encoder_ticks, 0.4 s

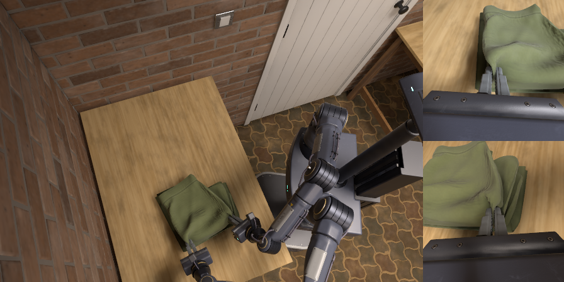R joints -74 88 -20 55 -33 74 130, 412 232 85, 57 -45 -69, -71 -69 -13, 4. L joints 66 66 62 73 -24 54 -80, 576 354 84, 40 -68 -62, -84 -54 5, 6. Torso joints 592. Base. Camera 555 473 1448, -1 -39 -92, -99 -12 6
1201,3049,1825,2672,1675,2887,3524,4,2797,2800,2756,2874,1776,2664,1134,6,592,0,0,2048

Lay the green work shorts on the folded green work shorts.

1197,3071,1826,2654,1677,2890,3533,0,2804,2812,2751,2869,1774,2666,1120,0,592,0,0,2048
